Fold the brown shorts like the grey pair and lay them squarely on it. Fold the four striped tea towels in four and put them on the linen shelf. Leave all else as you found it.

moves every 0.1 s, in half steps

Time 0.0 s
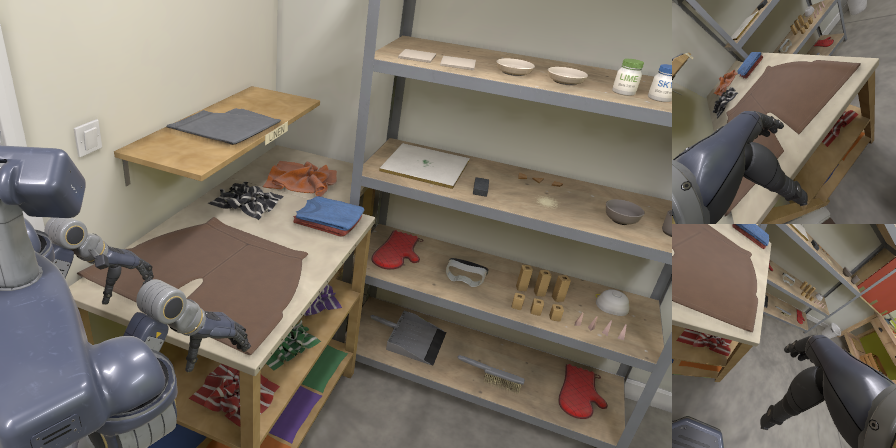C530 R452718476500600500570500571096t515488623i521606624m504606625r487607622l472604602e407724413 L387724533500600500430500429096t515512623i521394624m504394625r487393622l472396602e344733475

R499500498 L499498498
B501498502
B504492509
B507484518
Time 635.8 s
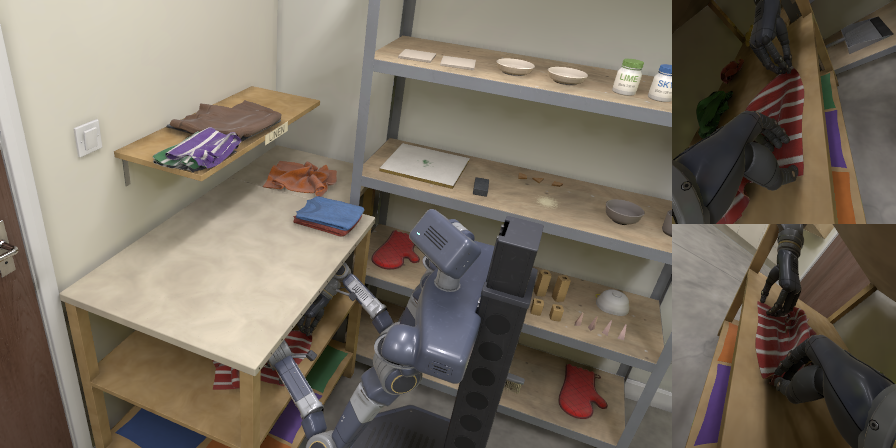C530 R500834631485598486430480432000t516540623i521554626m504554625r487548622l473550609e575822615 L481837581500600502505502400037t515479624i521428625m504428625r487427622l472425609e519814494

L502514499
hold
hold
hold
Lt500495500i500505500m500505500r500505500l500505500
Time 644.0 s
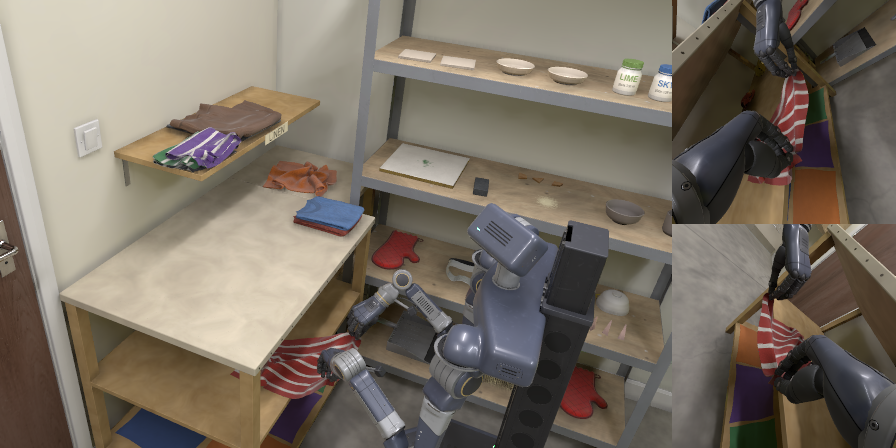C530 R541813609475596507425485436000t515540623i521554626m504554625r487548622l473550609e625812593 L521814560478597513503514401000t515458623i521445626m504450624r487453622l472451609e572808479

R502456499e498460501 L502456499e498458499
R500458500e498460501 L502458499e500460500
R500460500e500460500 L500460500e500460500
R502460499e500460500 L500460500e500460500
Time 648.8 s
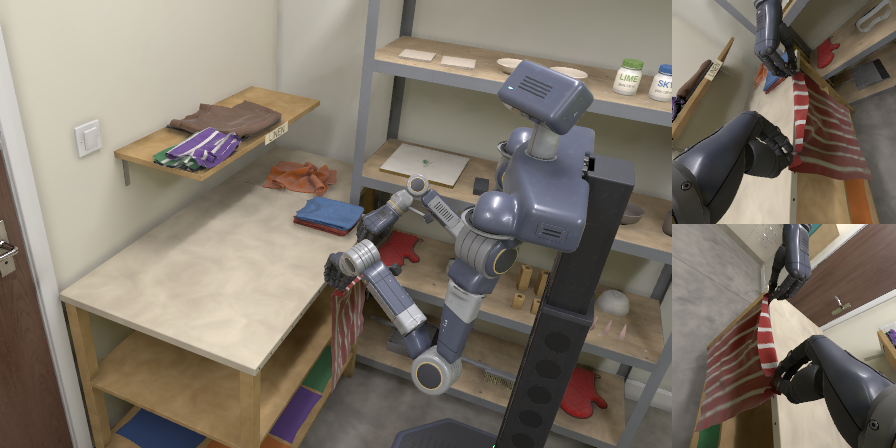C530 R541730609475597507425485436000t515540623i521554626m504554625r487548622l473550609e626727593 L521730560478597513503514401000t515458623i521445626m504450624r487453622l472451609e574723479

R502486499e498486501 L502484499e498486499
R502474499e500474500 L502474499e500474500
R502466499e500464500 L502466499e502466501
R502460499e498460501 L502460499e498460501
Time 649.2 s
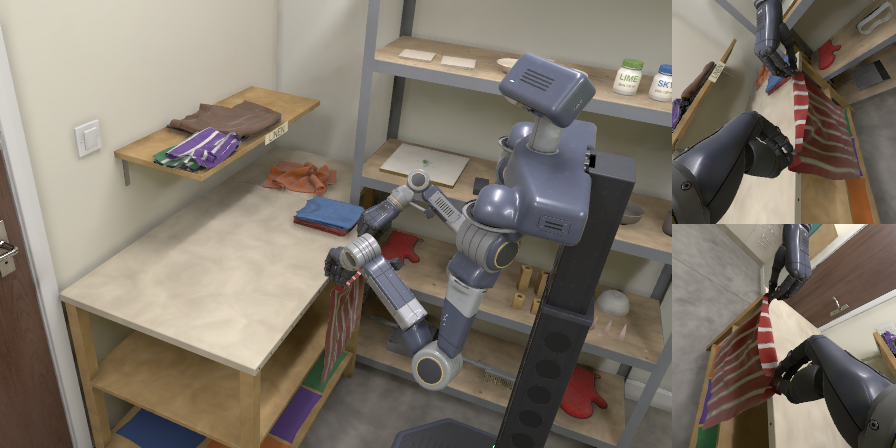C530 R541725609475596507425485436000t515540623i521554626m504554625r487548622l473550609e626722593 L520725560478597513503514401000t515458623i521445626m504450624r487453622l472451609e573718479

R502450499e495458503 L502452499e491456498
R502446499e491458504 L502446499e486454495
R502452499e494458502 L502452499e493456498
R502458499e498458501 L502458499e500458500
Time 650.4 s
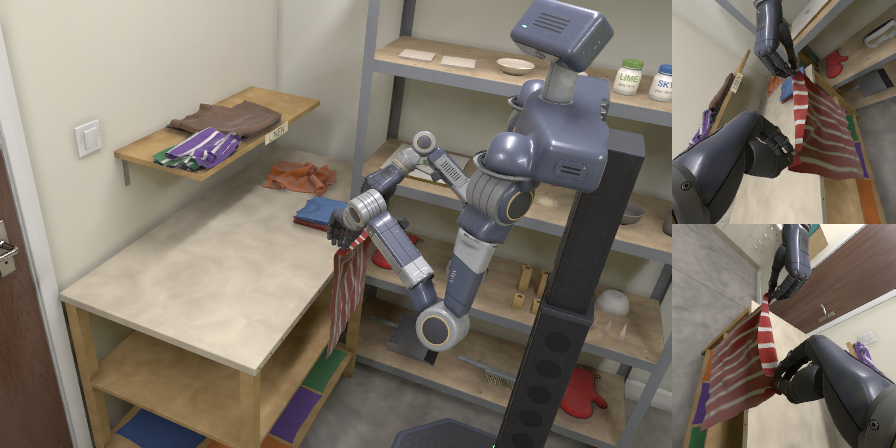C530 R541696609475596507425485436000t515540623i521554626m504554625r487548622l473550609e625694593 L520696560478597513503514401000t515458623i521445626m504450624r487453622l472451609e572690479

R504458499e498460501 L502458499e496460499
R504460499e500460500 L502460499e498460501
R502458499e498460501 L502458499e498460501
R502460499e498460501 L502460499e500460500
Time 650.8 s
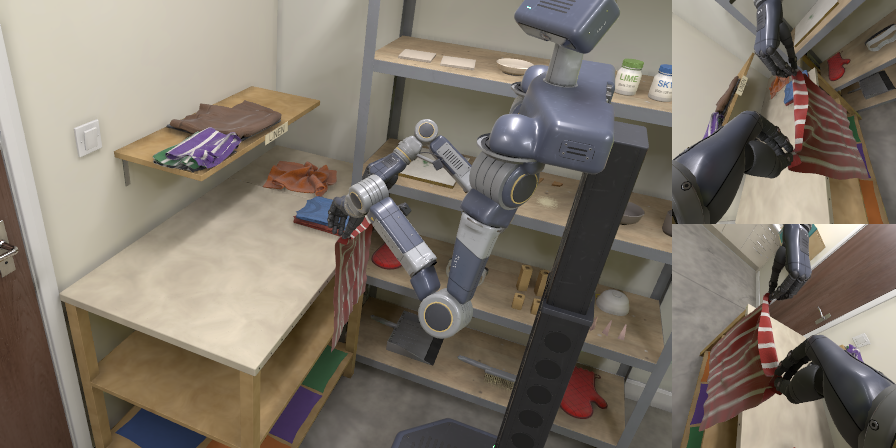C530 R541687609475597507425485436000t515540623i521554626m504554625r487548622l473550609e625685593 L520687560478597513503514401000t515458623i521445626m504450624r487453622l472451609e572681479

R502460499e500460500 L504460499e499460498
R502462499e500460500 L504460499e500460500
R502460499e498460501 L502458499e498460501
R502458499e498460501 L502460499e498460499
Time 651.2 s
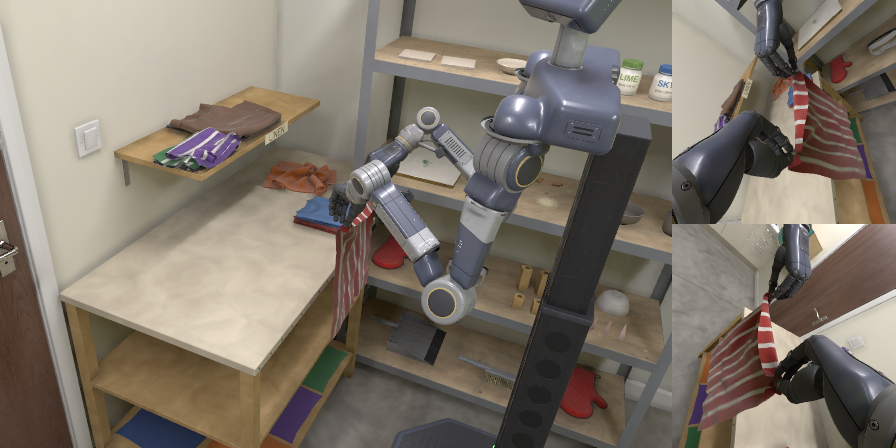C530 R541678609475597507425485436000t515540623i521554626m504554625r487548622l473550609e625676593 L520678560478597513503514401000t515458623i521445626m504450624r487453622l472451609e572673479

R502462499e502460499 L502464499e502460499
R502472499e508460498 L502472499e511464503
R504484499e506474498 L502482499e509476502
R504492499
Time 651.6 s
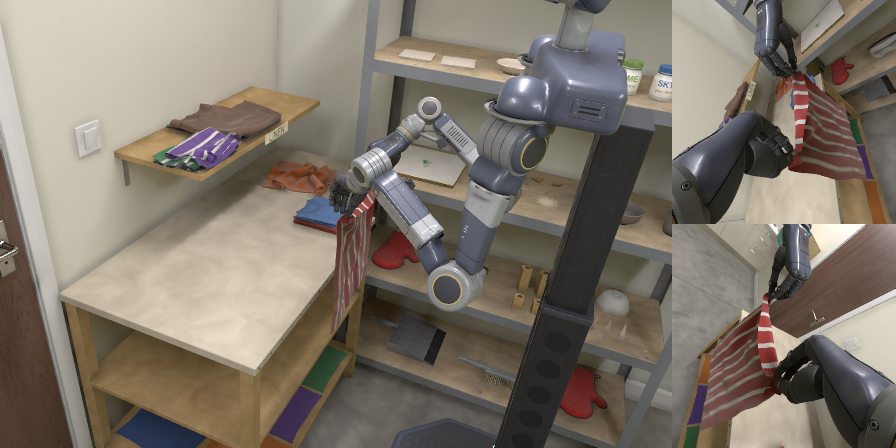C530 R541672609475597507425485436000t515540623i521554626m504554625r487548622l473550609e626669593 L520672560478597513503514401000t515458623i521445626m504450624r487453622l472451609e574665480

hold
L502498499
hold
hold
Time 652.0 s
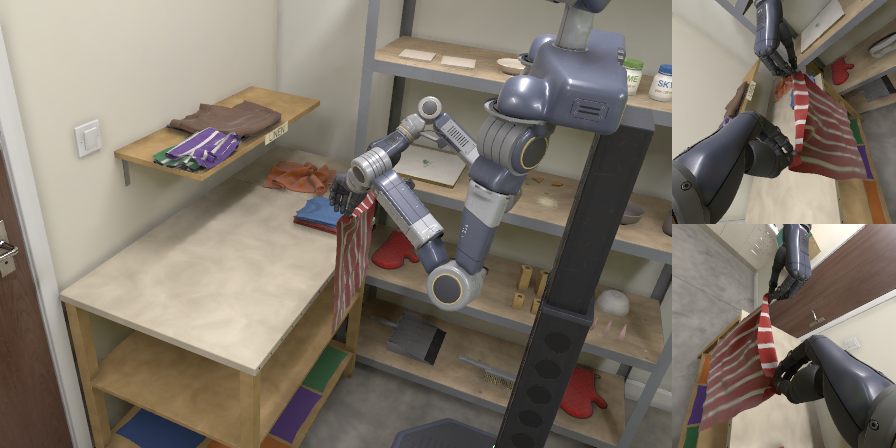C530 R541672609475597507425485436000t515540623i521554626m504554625r487548622l473550609e626669593 L520672560478597513503514401000t515458623i521445626m504450624r487453622l472451609e573665479

hold
hold
hold
hold
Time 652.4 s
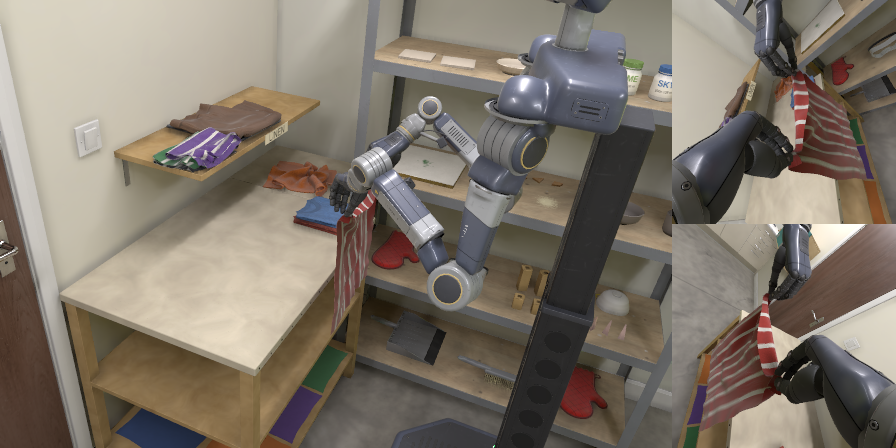C530 R541672609475596507425485436000t515540623i521554626m504554625r487548622l473550609e626669593 L520672560478597513503514401000t515458623i521445626m504450624r487453622l472451609e573665480

hold
hold
hold
hold
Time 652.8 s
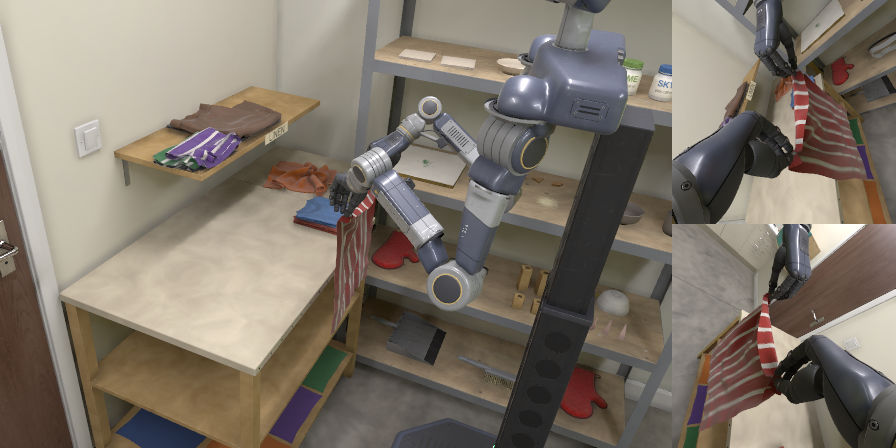C530 R541672609475597507425485436000t515540623i521554626m504554625r487548622l473550609e626669593 L520672560478597513503514401000t515458623i521445626m504450624r487453622l472451609e573665480

hold
hold
R497498488 L497496488
R492500477499500498500 L491496475499500498500
R486500462499498496500 L486494462499502496500
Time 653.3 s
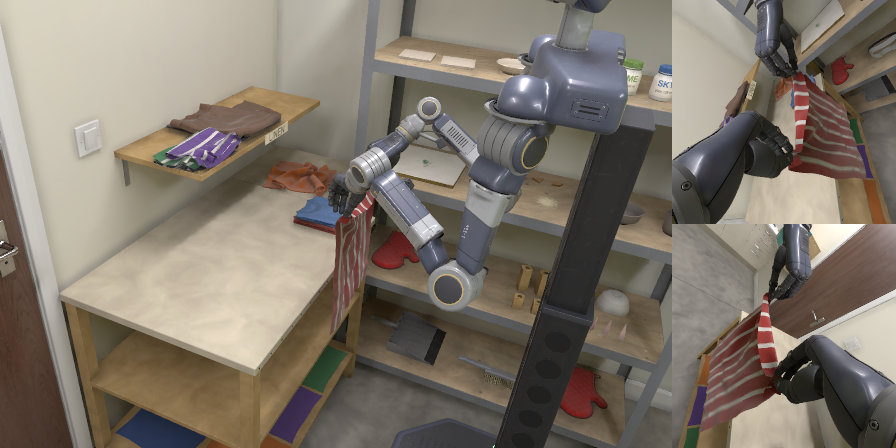C530 R540672607475597507424485436000t515540623i521554626m504554625r487548622l473550609e626669593 L519672558478597512503513401000t515458623i521445626m504450624r487453622l472451609e574665479

R480498454499498496500 L479492452497502497500
R477498450499498496500 L476492448497502497500
R479500450499498496500 L479492450499502496500
R481498449499498496500 L479492450499502496500
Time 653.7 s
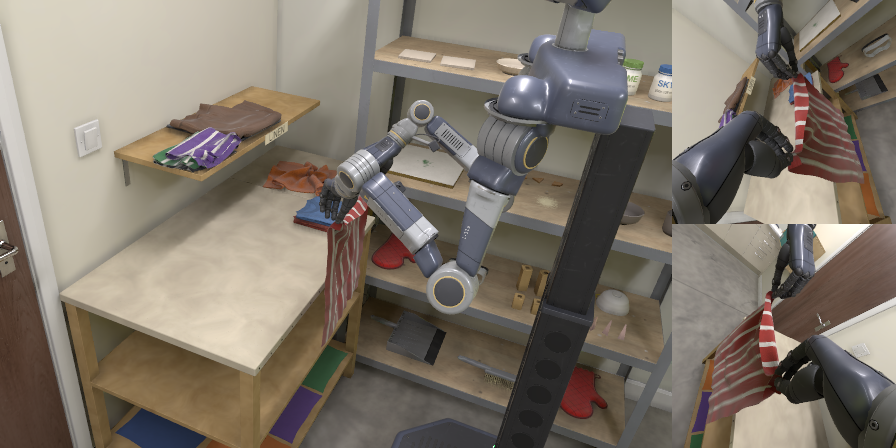C530 R535672596479598506425487435000t515540623i521554626m504554625r487548622l473550609e623668593 L514670547481598512502512401000t515458623i521445626m504450624r487453622l472451609e572664475

R481498449499498496500 L479492450497502495500
R479500452497498495500 L479492450497502495500
R480500454 L479492452497502497500
R484498461499500498500 L484494461e486486477
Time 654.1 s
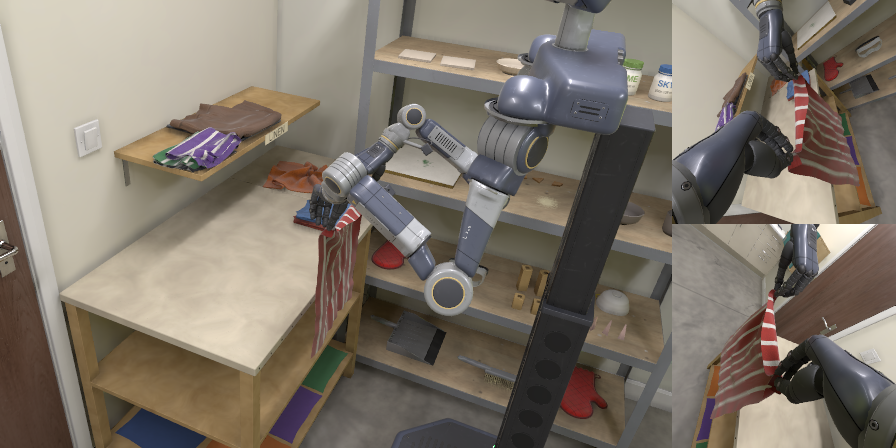C530 R530672585482598504425489434000t515540623i521554626m504554625r487548622l473550609e619668594 L509669536485598510501510401000t515458623i521445626m504450624r487453622l472451609e568661471

R490498471499500498500 L491496473499500498500
R497498488 L496496486499500498500
R501498498
hold
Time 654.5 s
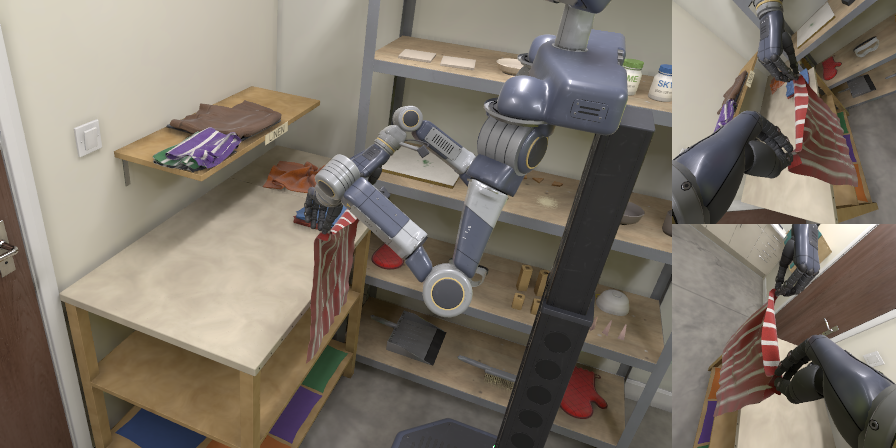C530 R528672581483599504425490434000t515540623i521554626m504554625r487548622l473550609e617667594 L507668532486599510500510400000t515458623i521445626m504450624r487453622l472451609e567660468

hold
hold
hold
B503500500
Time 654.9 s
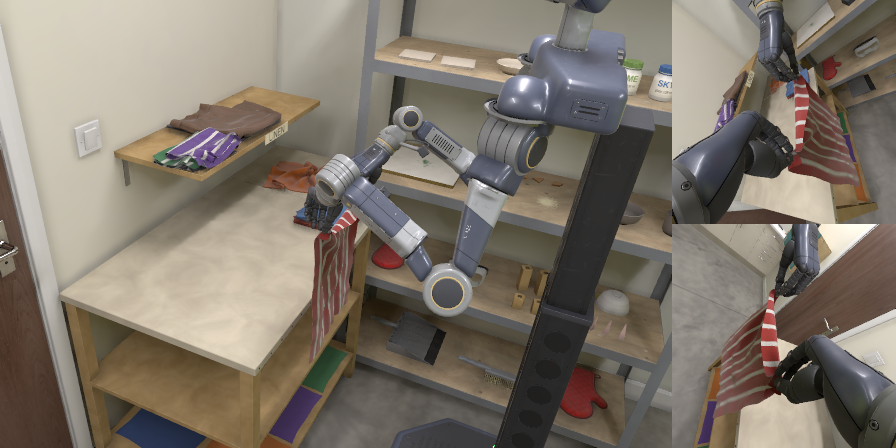C530 R528672581483599504425490434000t515540623i521554626m504554625r487548622l473550609e617667594 L507668532486599510500510400000t515458623i521445626m504450624r487453622l472451609e567660468

B509500500
B519500500
B529499500
B537499500
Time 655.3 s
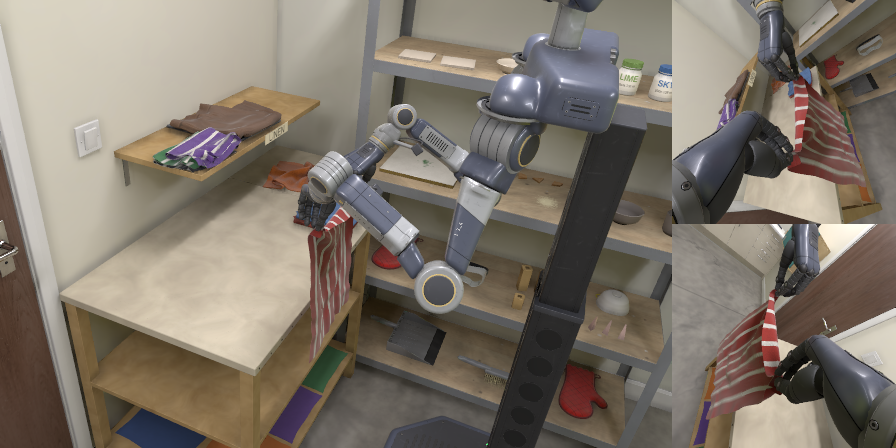C530 R522672584483598504425490434000t515540623i521554626m504554625r487548622l473550609e610667597 L501668535485598510500510401000t515458623i521445626m504450624r487453622l472451609e560660471

B543499500
B548500500
B551500500
B552499501
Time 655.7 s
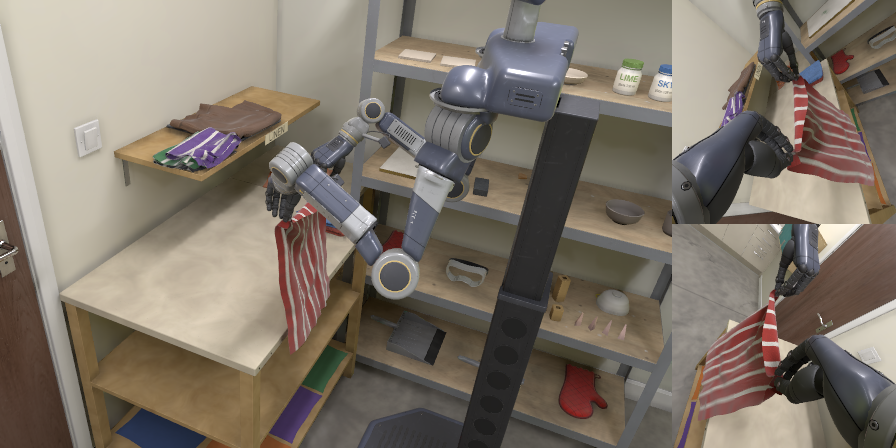C530 R502672593483599504425490434000t515540623i521554626m504554625r487548622l473550609e591667605 L481668544486599510501510400000t515458623i521445626m504450624r487453622l472451609e541660480

R506498498 B551499501
B548499500
B543499500
B537499500
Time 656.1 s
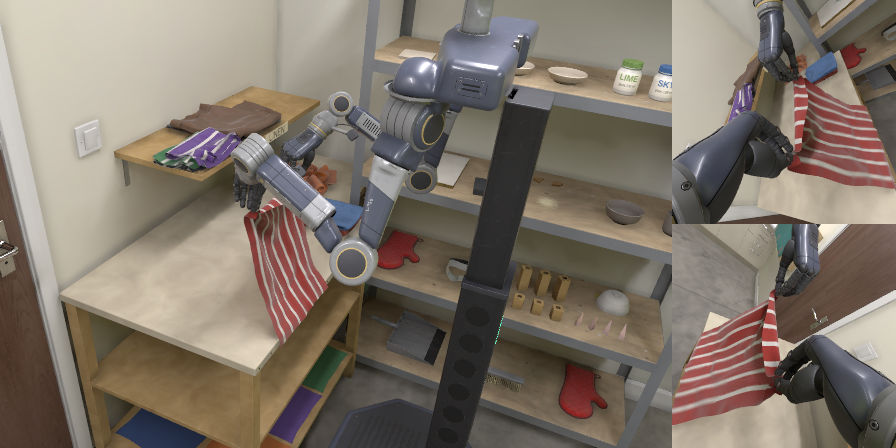C530 R482672602483599504425490434000t515540623i521554626m504554625r487548622l473550609e571667614 L461668553486599510501510400000t515458623i521445626m504450624r487453622l472451609e521660488

B529500500
B519500500
B509500500
hold
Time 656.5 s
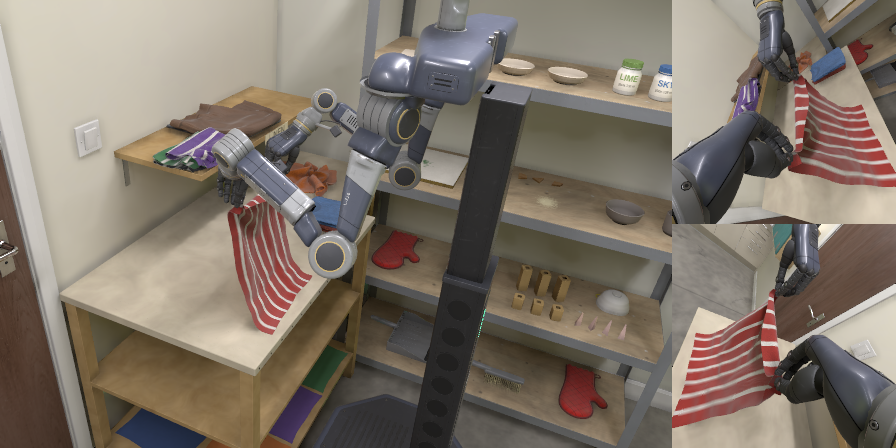C530 R473672605483599504425490434000t515540623i521554626m504554625r487548622l473550609e563668618 L452668557486599509501510400000t515458623i521445626m504450624r487453622l472451609e513660492

hold
hold
hold
hold
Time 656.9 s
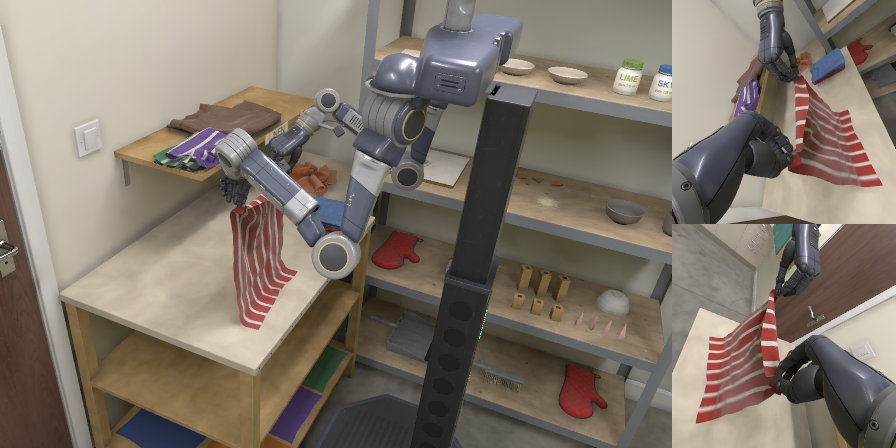C530 R475672605483598504425490434000t515540623i521554626m504554625r487548622l473550609e563667617 L454668556486598510501510400000t515458623i521445626m504450624r487453622l472451609e513660492

hold
hold
hold
hold
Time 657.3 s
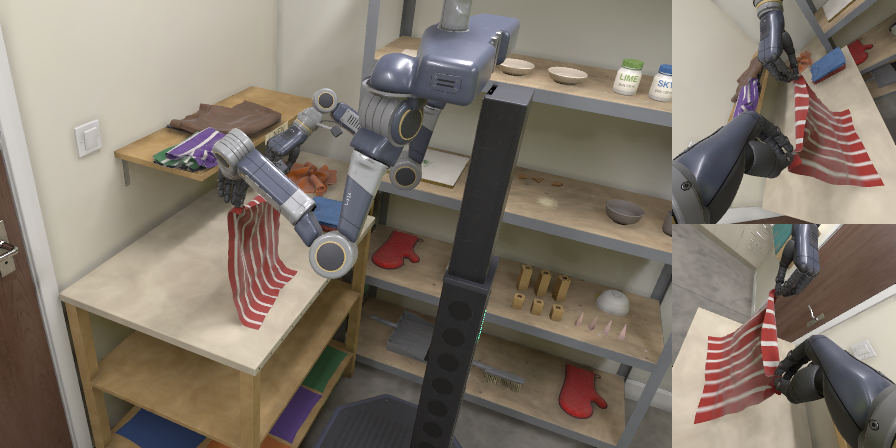C530 R474672605483599504425490434000t515540623i521554626m504554625r487548622l473550609e563667618 L453668556486599510501510400000t515458623i521445626m504450624r487453622l472451609e513660492

hold
hold
hold
R501500502
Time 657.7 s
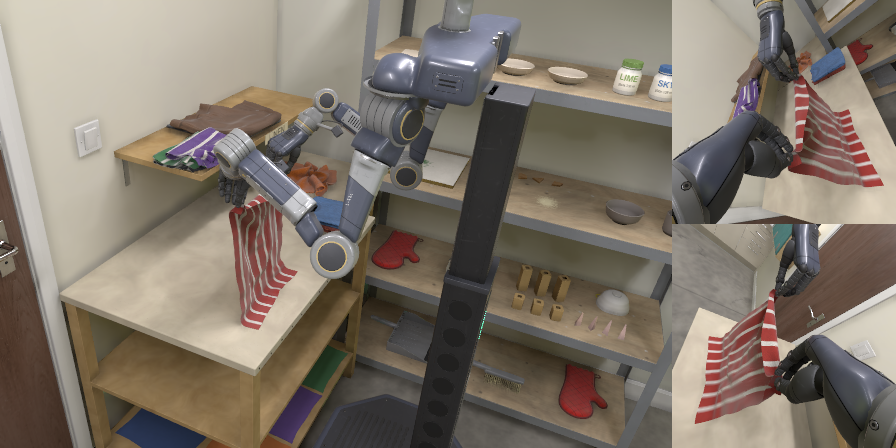C530 R474672605483599504425490434000t515540623i521554626m504554625r487548622l473550609e563667618 L453668556486599510501510400000t515458623i521445626m504450624r487453622l472451609e513660492

hold
hold
hold
hold
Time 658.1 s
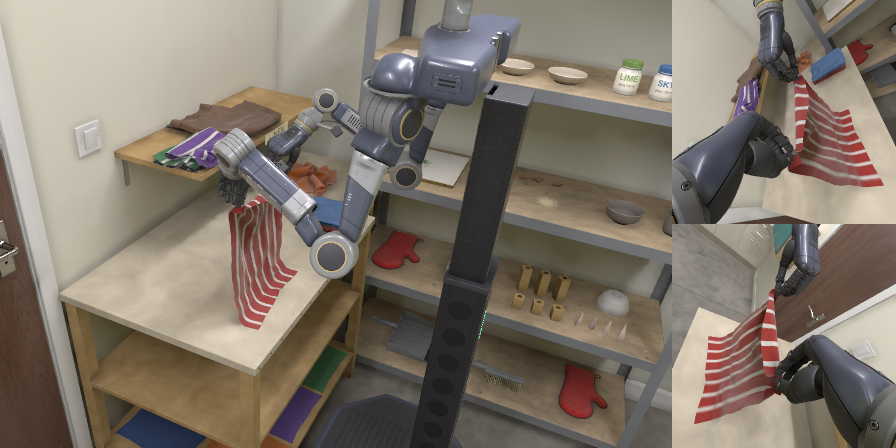C530 R474672605483598504425490434000t515540623i521554626m504554625r487548622l473550609e563667618 L453668556486599510501510400000t515458623i521445626m504450624r487453622l472451609e513660492

hold
hold
hold
hold
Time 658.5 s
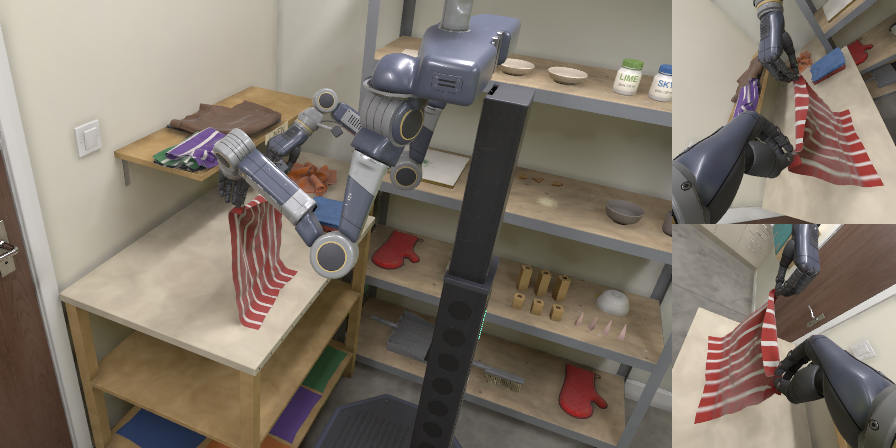C530 R474672605483599504425490434000t515540623i521554626m504554625r487548622l473550609e563667618 L453668556486599510501510400000t515458623i521445626m504450624r487453622l472451609e513660492

hold
hold
hold
hold
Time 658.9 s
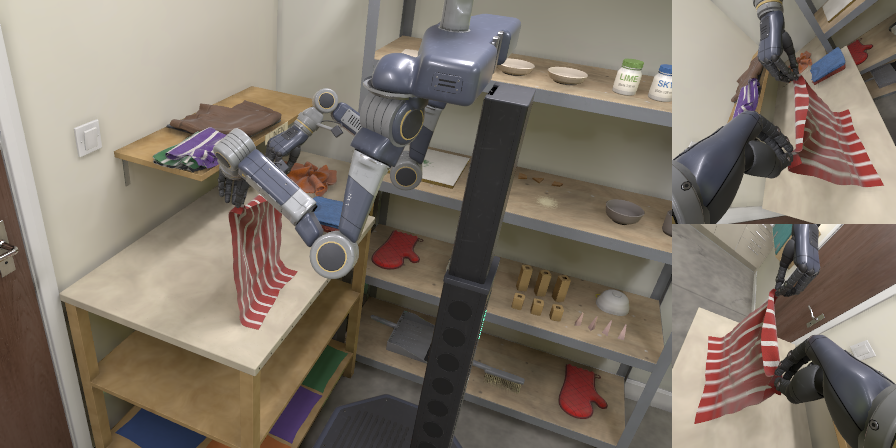C530 R474672605483598504425490434000t515540623i521554626m504554625r487548622l473550609e563667618 L453668556486599510501510400000t515458623i521445626m504450624r487453622l472451609e513660492

hold
hold
hold
hold
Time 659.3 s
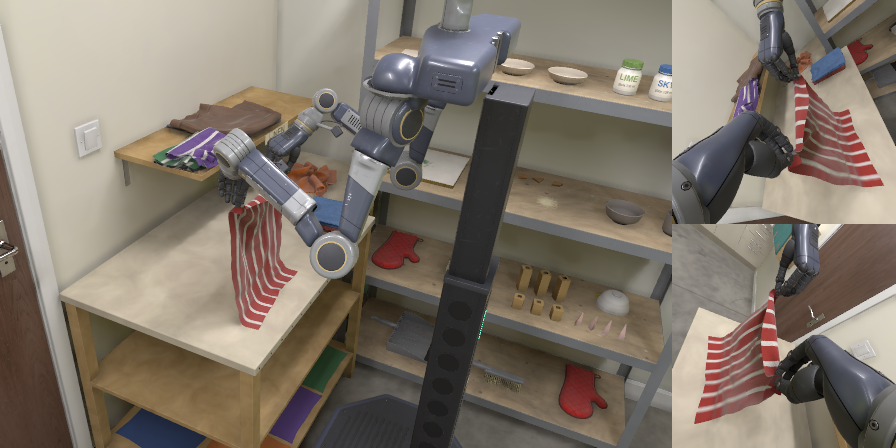C530 R474672605483599504425490434000t515540623i521554626m504554625r487548622l473550609e563667618 L453668556486599510501510400000t515458623i521445626m504450624r487453622l472451609e513660492

hold
hold
hold
hold
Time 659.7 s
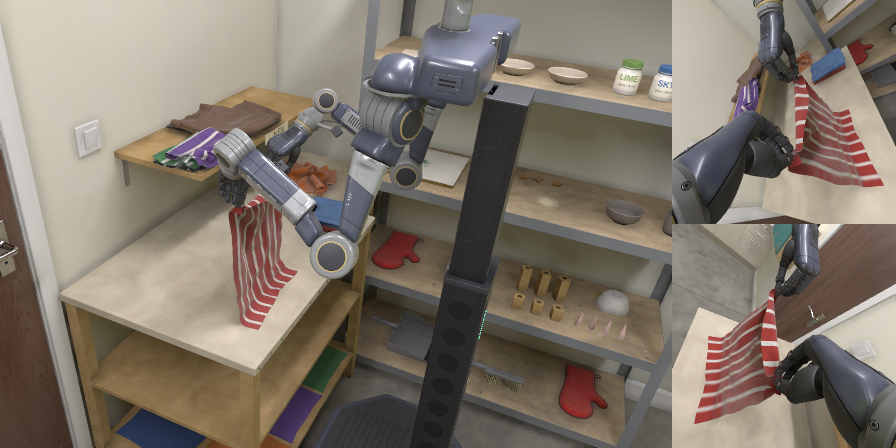C530 R474672605483598504425490434000t515540623i521554626m504554625r487548622l473550609e563667618 L453668556486599510501510400000t515458623i521445626m504450624r487453622l472451609e513660492

R493506504501500502500 L497504503501498502500
R484516508501498504500 L491512506501498504500
R473528513502496508500 L486522510502496508500
R465538517503496510500 L479528514503494510500
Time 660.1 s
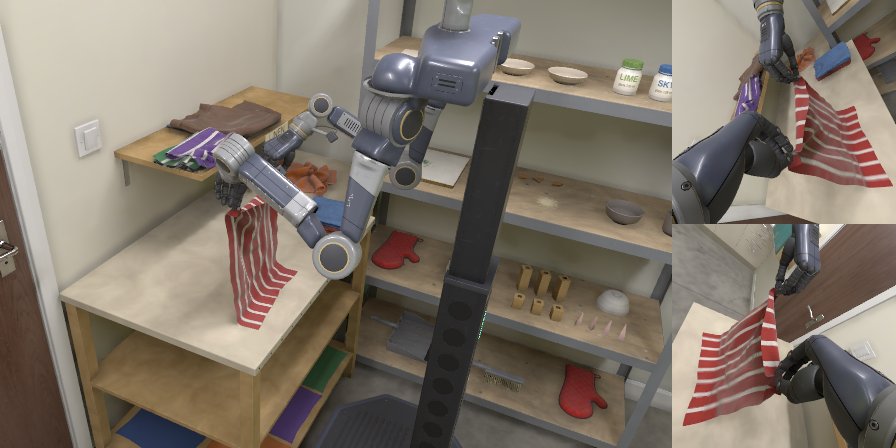C530 R469677607479598505427488433000t515540623i521554626m504554625r487548622l473550609e563667618 L450672558482598510503511401000t515458623i521445626m504450624r487453622l472451609e514661493

R464540520503496512500 L475530515503492510500
R461540518503494512500 L475532515503494512500
R463540518503496512500 L473534513503494512500
R463540516504498514500 L470536512504496514500
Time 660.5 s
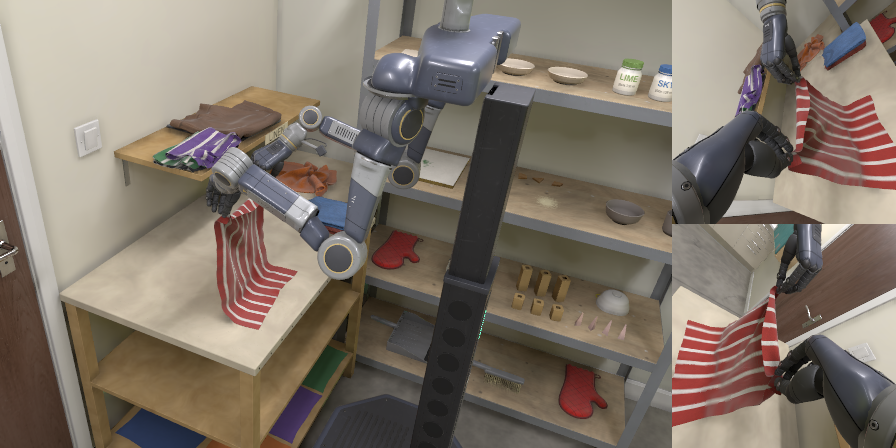C530 R460686611471596506431484430000t515540623i521554626m504554625r487548622l473550609e562667618 L443679561474596511507514401000t515458623i521445626m504450624r487453622l472451609e517663497

R464542514504498514500 L468538512505498513500
R464542514506498515500 L464540514506498515500
R464542514506500515500 L462542512505500517500
R464544512504500515500 L464544512504500515500
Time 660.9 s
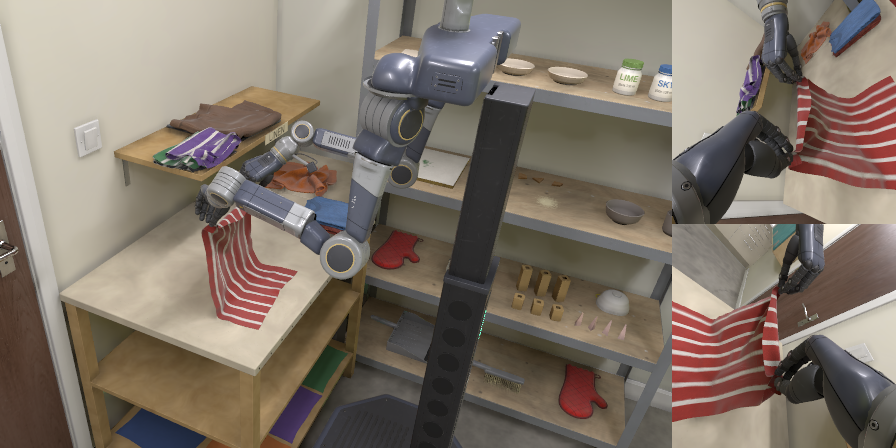C530 R450696614461592509433479428000t515540623i521554626m504554625r487548622l473550609e560667619 L434689564463592515505518402000t515458623i521445626m504450624r487453622l472451609e519664499

R464544512504500515500 L464546512504500515500
R466546513504502515500 L466546511504500515500
R468546511504502515500 L468546511505500513500
R470546510504500514500 L468546511505500513500
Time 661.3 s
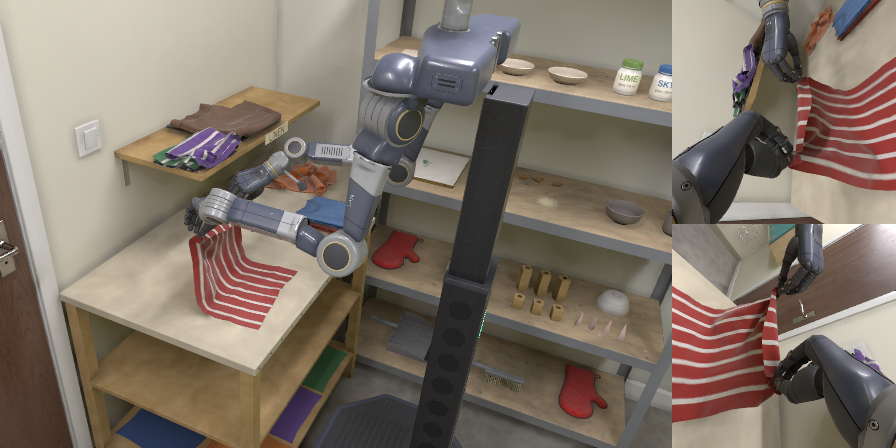C530 R442706617452587512435474428000t515540623i521554626m504554625r487548622l473550609e558666619 L425700567454587518503522403000t515458623i521445626m504450624r487453622l472451609e517664501

R470548510503500512500 L468548511504500514500
R470550510503500512500 L470550510503500512500
R475546509 L477548508e475492500
R489540505 L489546505e478492502
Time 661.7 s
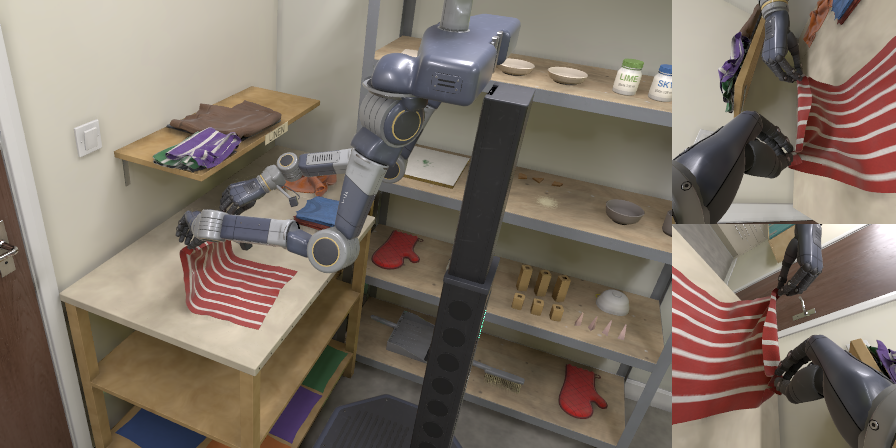C530 R435717619447583514437472428000t515540623i521554626m504554625r487548622l473550609e552664621 L418711569449584520502524403000t515458623i521445626m504450624r487453622l472451609e513663502

R517530495498500492500 L515540496496500493500
R544522486495500483500 L544532488494500483500
R556518483495500481500 L556526483495498481500
R556518485495500483500 L556524485495500483500
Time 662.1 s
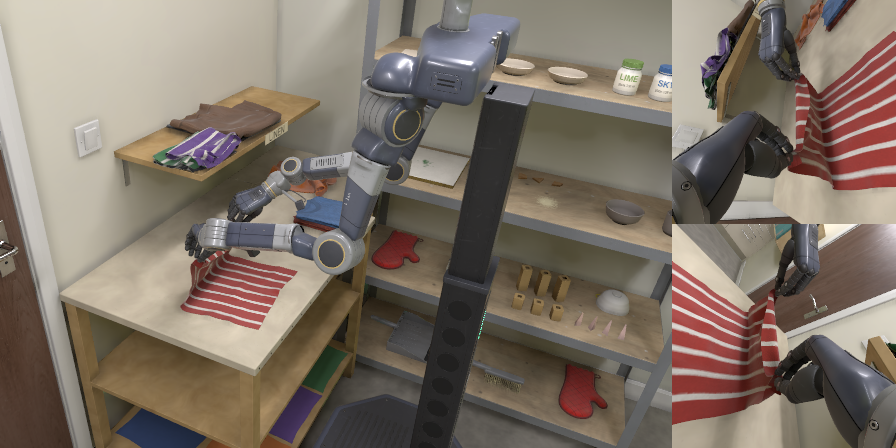C530 R444723616457589511434477429000t515540623i521554626m504554625r487548622l473550609e555665620 L427718566459590516505520402000t515458623i521445626m504450624r487453622l472451609e516664502

R552518484494500483500 L554526486494500483500
R550520485494500483500 L550528487494500483500
R548522485496500485500 L548530485496500485500
R546524486496500486500 L550530485496500486500
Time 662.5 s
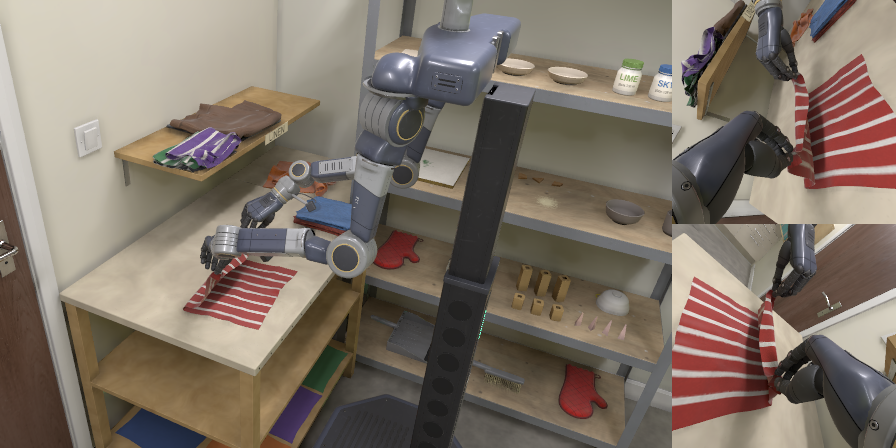C530 R455728613468594508431482429000t515540623i521554626m504554625r487548622l473550609e561667619 L439725562470594513507516402000t515458623i521445626m504450624r487453622l472451609e522666504

R544524486495498489500 L550532485495500489500
R544526486496498491500 L550534487495500489500
R541528489497500490500 L548534487497500488500
R541532489497500488500 L546536486497500490500
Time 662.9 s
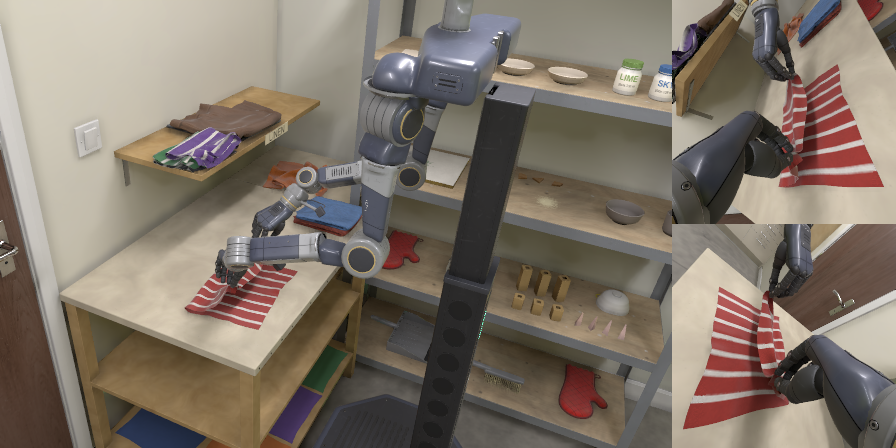C530 R464734610475597505431486430000t515540623i521554626m504554625r487548622l473550609e566668618 L449733559478597511508513401000t515458623i521445626m504450624r487453622l472451609e530668507

R538534488497500488500 L542540487496500491500
R536536488497500490500 L540540487496500491500
R527528493498500492500 L532534489498500492500
R519520495 L523524494498500494500
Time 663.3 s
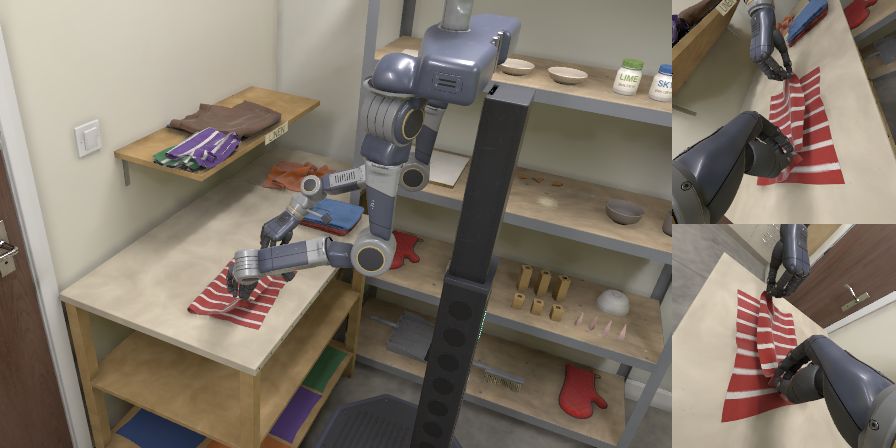C530 R471742608482598503430489430000t515540623i521554626m504554625r487548622l473550609e568668618 L457742557484598509509510401000t515458623i521445626m504450624r487453622l472451609e535668511

R512510497499500498500 L514512496
L506502498
hold
hold
R508498498499500498500 L506498498499500496500
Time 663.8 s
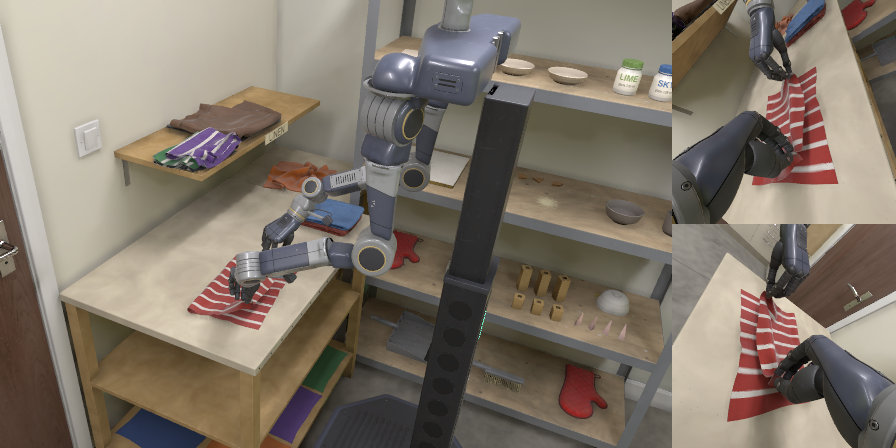C530 R472743607483598503430490430000t515540623i521554626m504554625r487548622l473550609e569668617 L458743556484598508509510401000t515458623i521445626m504450624r487453622l472451609e535668512

R514500496498500494500 L511500495498500494500
R520502497497500490500 L517502494498500492500
R524504496495500489500 L523504492497500488500
R526506495495500489500 L523506492495500487500e495500489
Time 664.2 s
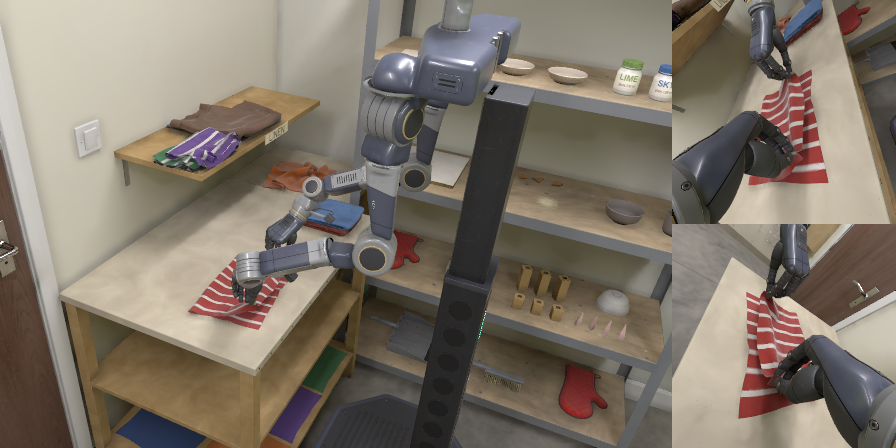C530 R476743606489599500429492430000t515540623i521554626m504554625r487548622l473550609e570668617 L461743555491599506509507401000t515458623i521445626m504450624r487453622l472451609e535668512

R524508496496500486500 L521508492495500487500
R521512494496500485500 L521512492496500486500
R519516495495500487500 L521516492496500485500t501491497
R512520497497500490500 L513520495497500488500
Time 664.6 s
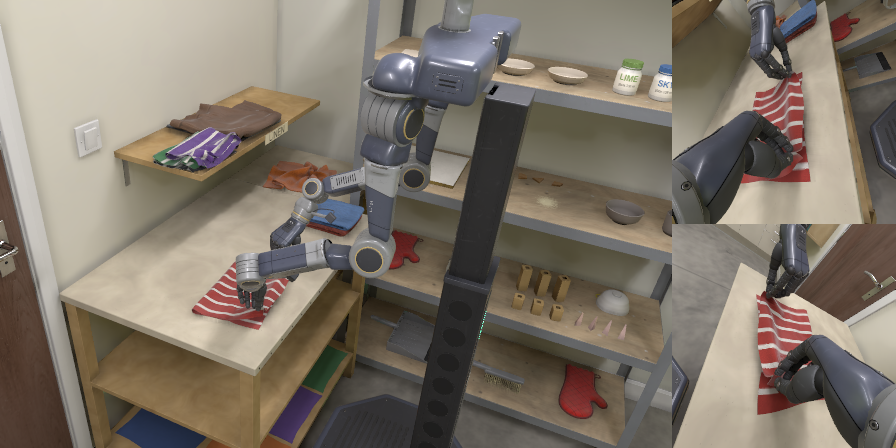C530 R481746605499600497428497430000t515540623i521554626m504554625r487548622l473550609e569668618 L466746553502600503510502401000t515458623i521445626m504450624r487453622l472451609e533668509

R504524499498500494500 L504524499
R498524501501500502500 L496524501501500502500
R495522503502500508500 L495522503502500508500
R497518503503500510500 L495516503503500510500
